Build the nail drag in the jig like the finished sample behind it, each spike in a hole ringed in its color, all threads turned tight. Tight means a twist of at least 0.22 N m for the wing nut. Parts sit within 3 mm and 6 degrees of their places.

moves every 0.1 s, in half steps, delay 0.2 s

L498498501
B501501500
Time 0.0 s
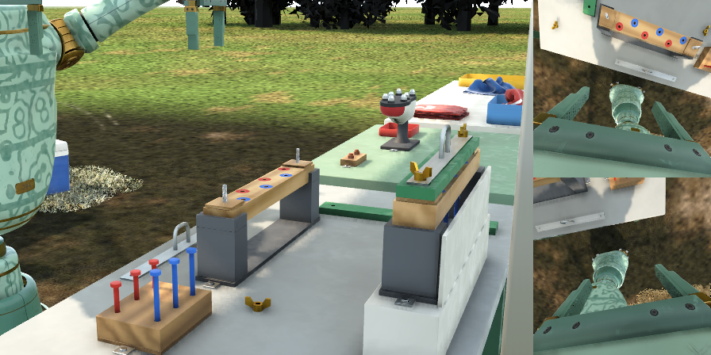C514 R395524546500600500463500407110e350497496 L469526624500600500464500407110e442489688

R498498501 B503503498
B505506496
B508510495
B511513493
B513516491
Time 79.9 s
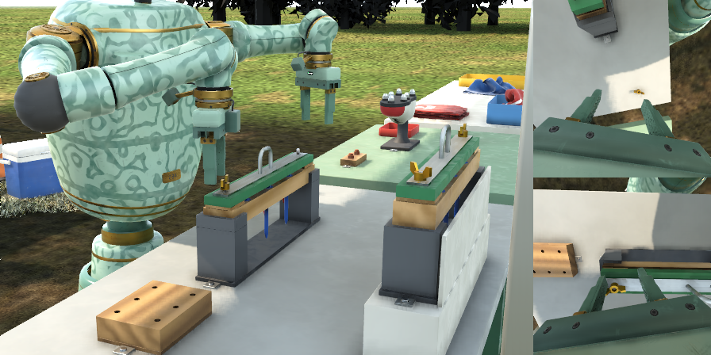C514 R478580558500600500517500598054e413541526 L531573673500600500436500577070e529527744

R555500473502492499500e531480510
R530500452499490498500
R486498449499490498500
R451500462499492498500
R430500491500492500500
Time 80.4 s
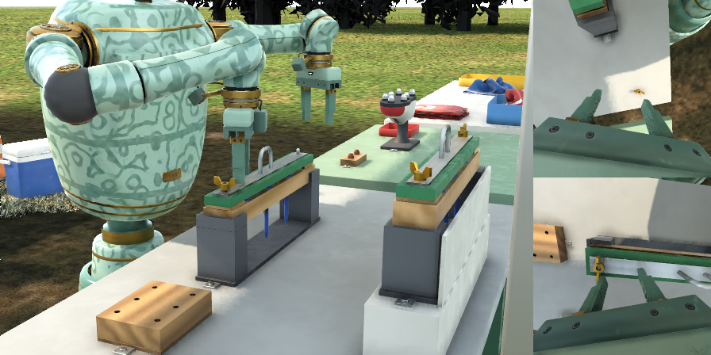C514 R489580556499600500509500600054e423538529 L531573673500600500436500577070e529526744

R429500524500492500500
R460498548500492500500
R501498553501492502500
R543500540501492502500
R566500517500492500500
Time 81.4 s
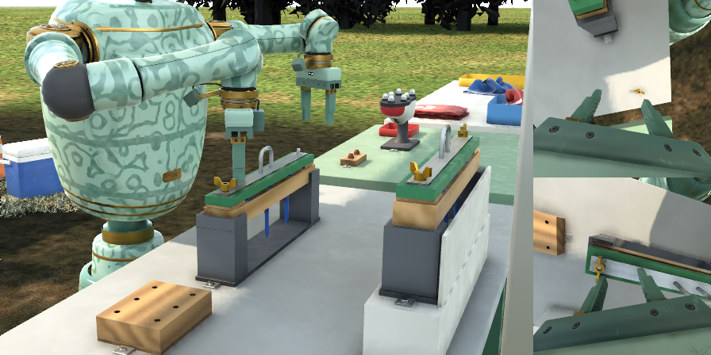C514 R488580557499600500494500600054e423536528 L531573673500600500436500577070e529526744

R428500512498492501500e444508486
R457498540498492501500
R495500555500492500500
R535500546501490502500 L501500502
R561500528501490502500
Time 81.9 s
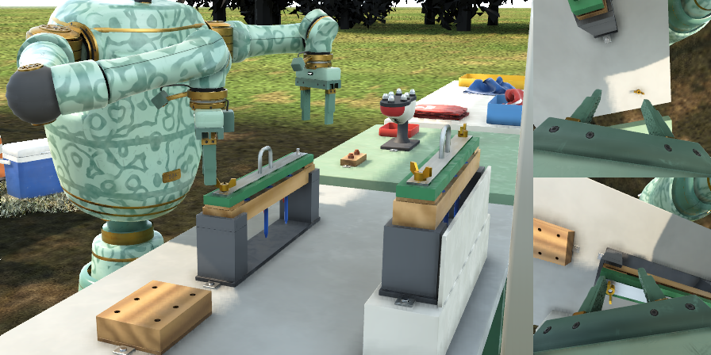C514 R475580558500600500487500599055e410537525 L531573672500600500436500577070e529526744

R563498492502492499500
R545500463500492497500
R502500447499492498500
R463500448499490498500
R436498472500490500500
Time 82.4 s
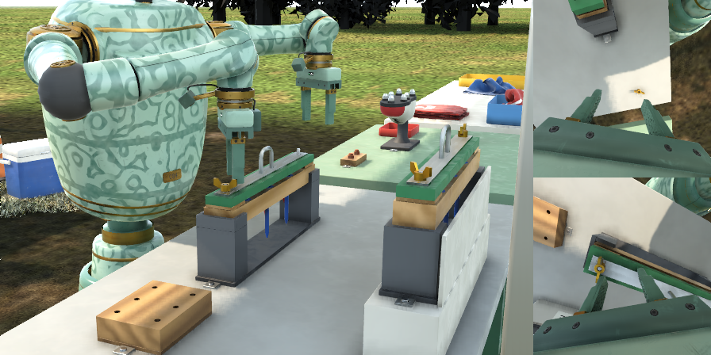C514 R486580558500600500479500598054e421536528 L531573673500600500436500577070e529526744

R427498501500492500500
R449500532500492500500
R486500552500492500500
R530500552500492503500
R559500534501492502500
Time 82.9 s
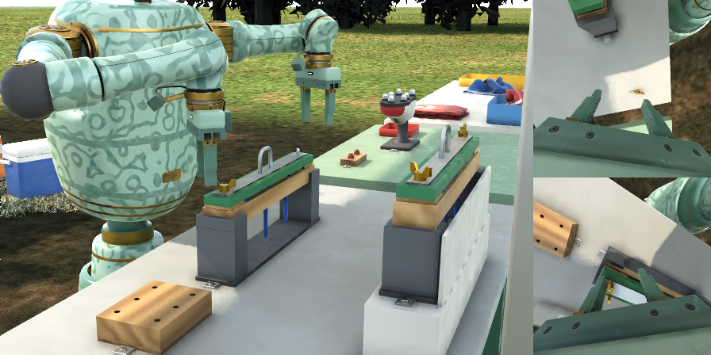C514 R473580557501600500471500596055e408535524 L531573673500600500436500577070e529526744

R563500502501492502500
R548500471500492500500
R510498449500490497500
R472498444500490497500e450500484
R442500463499492498500
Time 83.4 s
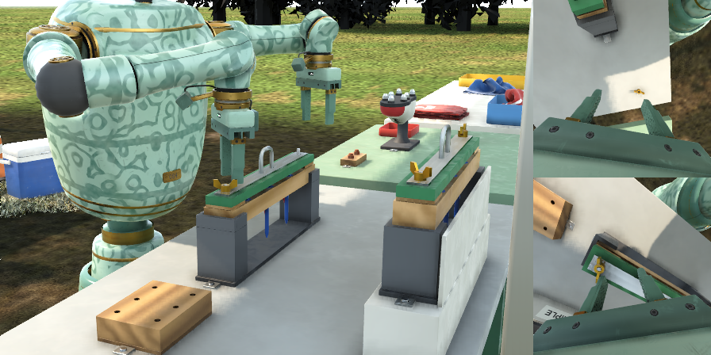C514 R485581559499600500464500593054e421535527 L531573673500600500436500577070e529526744

R437502488500492500500
R484506492
R537512483
R544512486
R520504493
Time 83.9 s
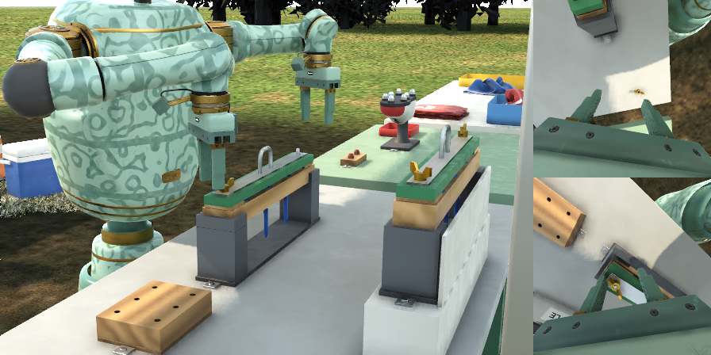C514 R477582552500600501458499591054e409535524 L531573673500600500436500577070e529527744

hold
R497498500499500498500
hold
R498500501
R494496502
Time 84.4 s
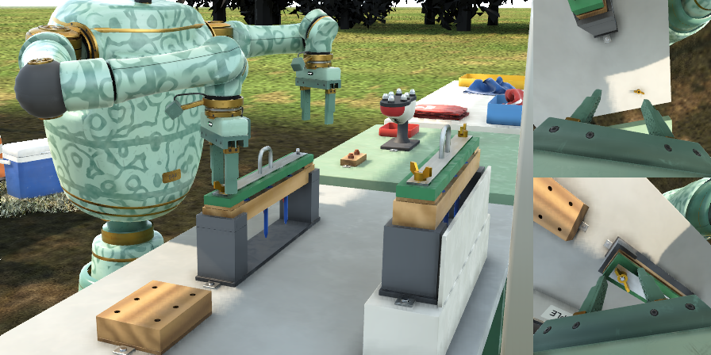C514 R482583550500600500458500591054e414535525 L531573673500600500436500577070e529527744

hold
R497498500500500500460
R498500501500500500460
R498500501500500500460
R498498501500500500476
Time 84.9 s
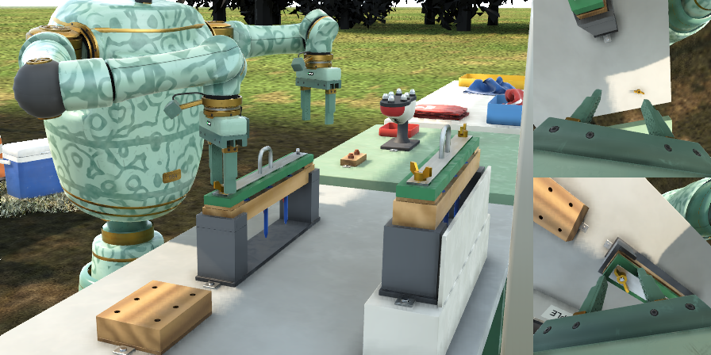C514 R481582550500600500458500591054e413535525 L531573673500600500436500577070e529527744

R498498501
hold
R498498501500502500500
R498498501500532500500
R498498501501572502500
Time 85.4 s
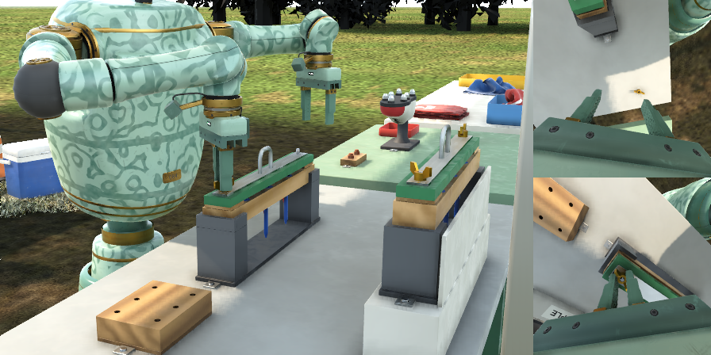C514 R481583550500600500458500591016e413535525 L531573673500600500436500577070e529527744

R498498501501598502500
R498498501500606500500
R500498500498606501500e502528506
R499498498498606501500
R499498498500608500500e502514503
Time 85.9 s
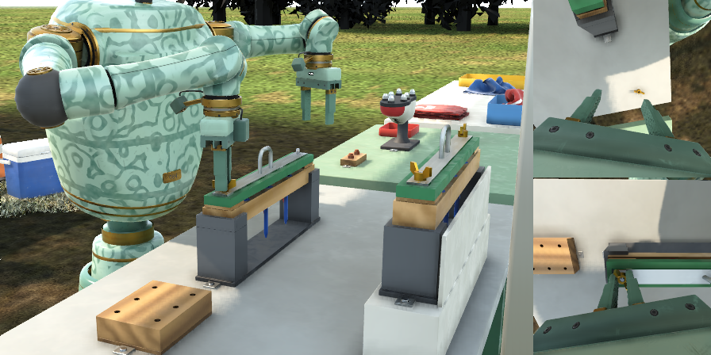C514 R481583550500600500529500596015e413538525 L531573673500600500436500577070e529527744

R499498498500608500500e500502500
R499498498501586502500
R498498497500556503500
R496498498498528501500
hold
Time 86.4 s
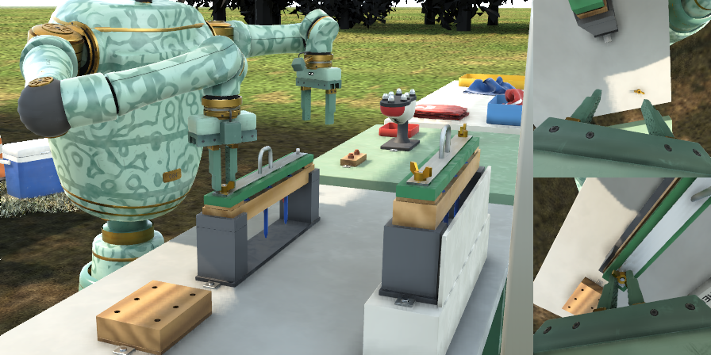C514 R481583550500600501591499542016e414542526 L531573673500600500436500577070e529526744

hold
R497498500498506501522
hold
R497498500500502500500
hold
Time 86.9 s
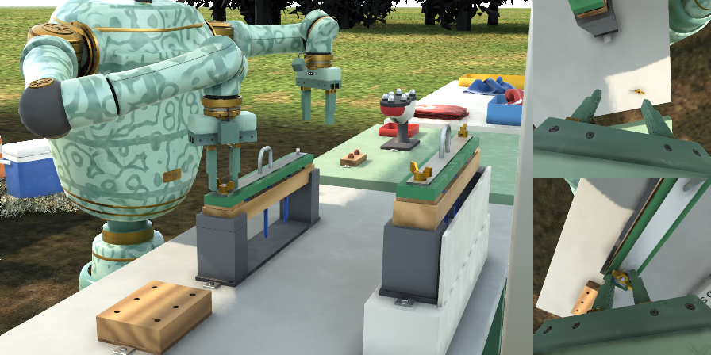C514 R481582550500600500594500534039e414543526 L531573673500600500436500577070e529526744

hold
R500484500 L499516513
R500462500 L501538529500500500495
R499450496 L500562549
R498452487 L501578563500500500496
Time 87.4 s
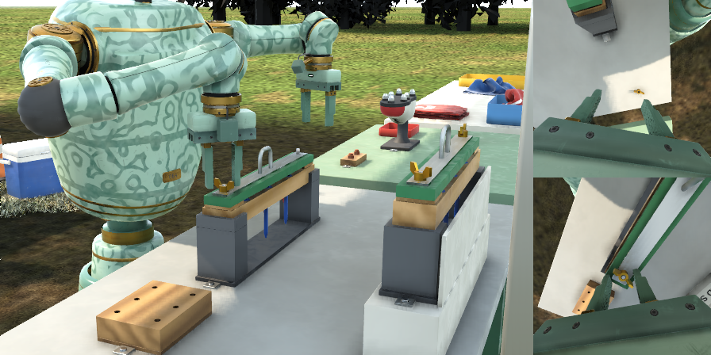C514 R481581550500600500594500534039e414542526 L531575673500600500436500577070e529527745

R497462468 L497586571
R498474450 L495586572
R502490430 L489590564
R504502416 L487596554
R504510423 L490584534
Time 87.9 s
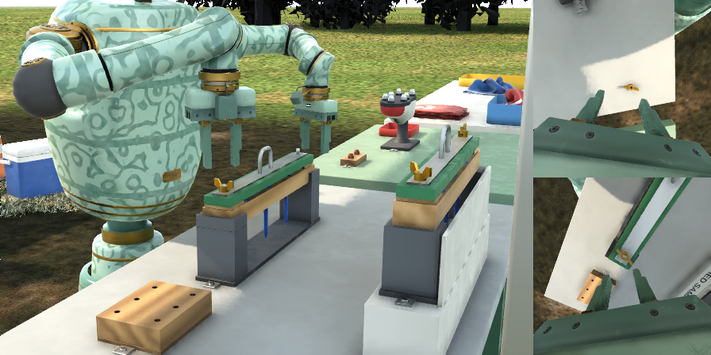C514 R481571542500600500594500534039e413535525 L530597691500600501436500577061e516528759

R504510440 L494566516
R503506466 L496538505
L498516501
hold
hold
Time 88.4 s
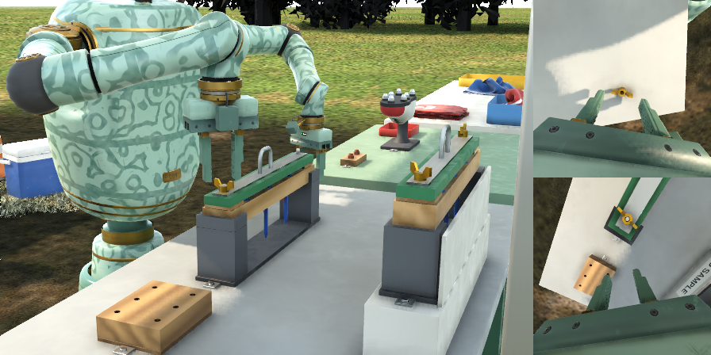C514 R482573527500600501594500534039e411533524 L528615698500600501437500577061e513529761

L500516500498500501500
L500534500
L500536500
L500528500
L498514501499498498500
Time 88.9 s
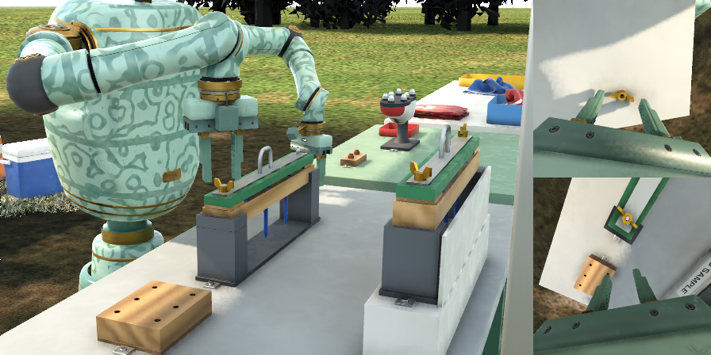C514 R482573527500600500594500534039e411533524 L529619698500600500437500577061e514530760

L498504501
hold
hold
L500500500500500500460
L500500500500500500460
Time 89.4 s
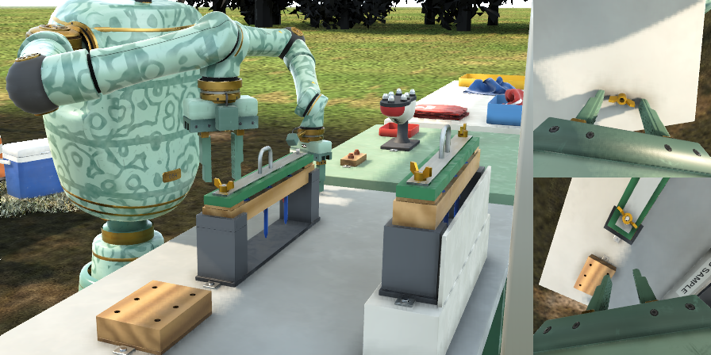C514 R482572527500600500594500534039e411533524 L528622698500600500436500577061e515531759

L499500498500500500460
L499500498500500500490
L499486498500500500490
L499462498500500500490
L501438487
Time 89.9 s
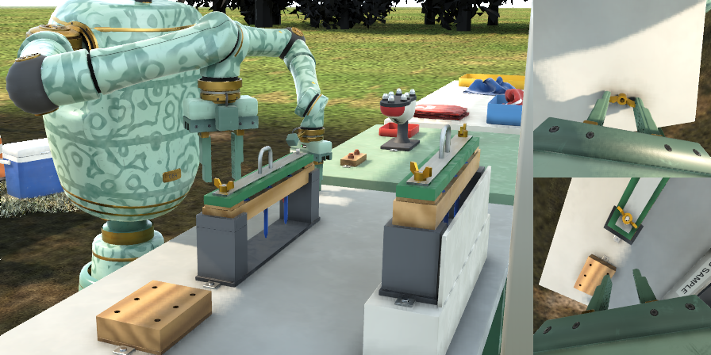C514 R482573527500600500594500534039e411533524 L528622698500600500436500577041e515531759

L500422468
L498420450
L497424434501502502500
L494428423
L492432417
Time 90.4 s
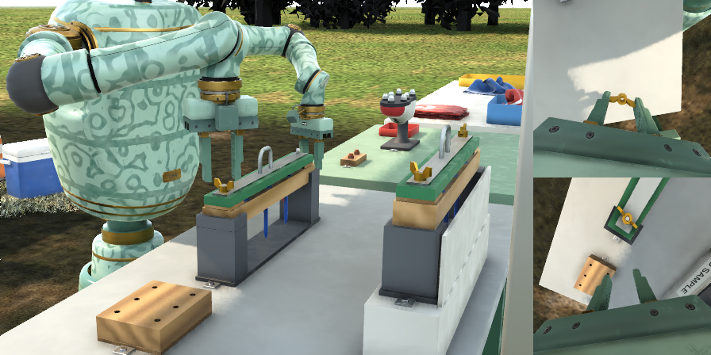C514 R482572527500600500594500534039e411533524 L528607691501600500436501577041e516530759

L487438413e565506419
L486442412e564498410
L485444410e560490401
L482448410e553482398
L481450408
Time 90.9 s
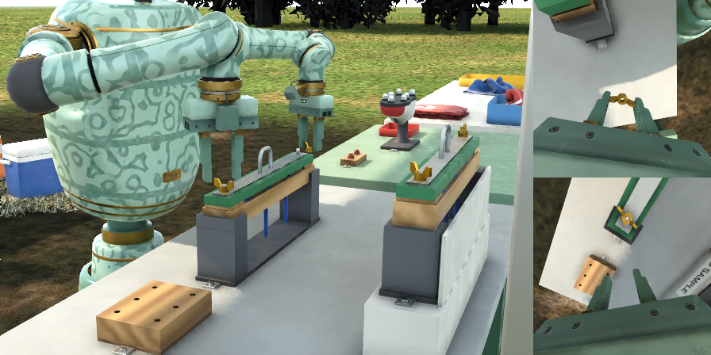C514 R482572527500600500594500534039e411533524 L526588667500600500436500577041e531532742

L478450407
L477452409
L476456411
L476464421
L481474440
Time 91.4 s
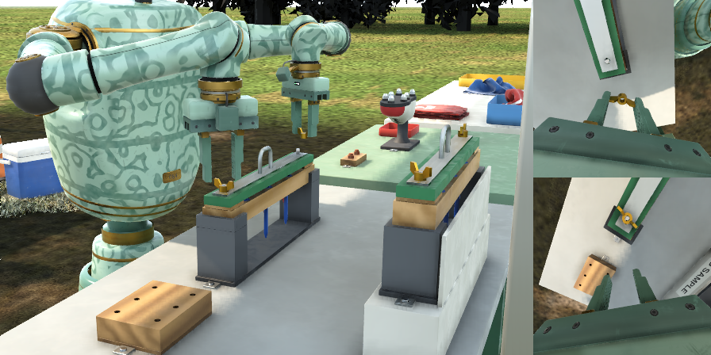C514 R482573527500600500594500534039e411533524 L521575643500600500436500577041e542525714

L487488460
L493504480
L497510492
hold
hold
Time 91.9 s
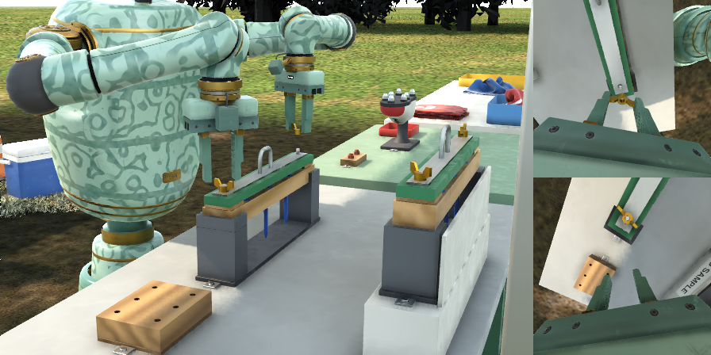C514 R482573527500600500594500534039e411533524 L518572631500600500436500577041e544521698

hold
L499514496
L499526491
L498528494
L499524498
L500518500
